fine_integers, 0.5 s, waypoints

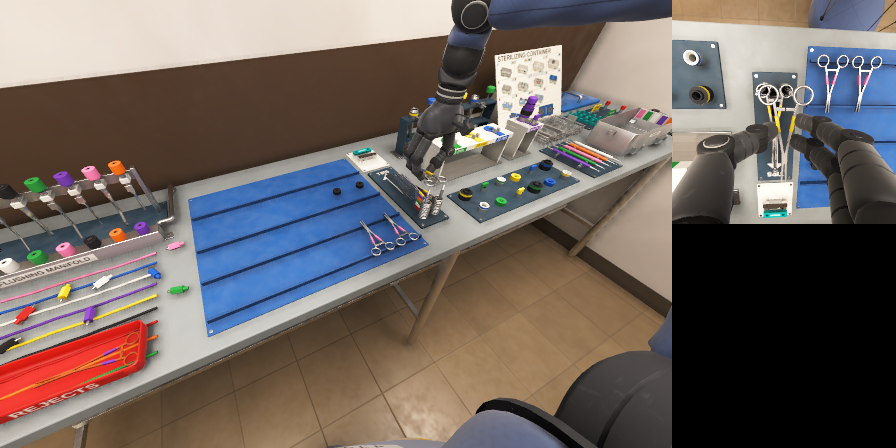R 675 -409 137, -1 7 -100, -16 98 7, 16, tips 0 -18 176, 15 22 178, -15 18 178. Base. Head -14 44. Camera 135 -28 538, 69 -17 -70, -24 -97 0
67538,-40860,13732,2590,-31256,-1068,1568,0,-1830,17621,1517,2184,17760,-1517,1791,17758,0,0,0,-2457,7705

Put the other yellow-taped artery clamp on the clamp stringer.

68159,-42082,12478,2587,-31303,-901,134,0,-1132,17408,1517,1433,17509,-1517,1274,17583,-42,52,-1,-2437,7706
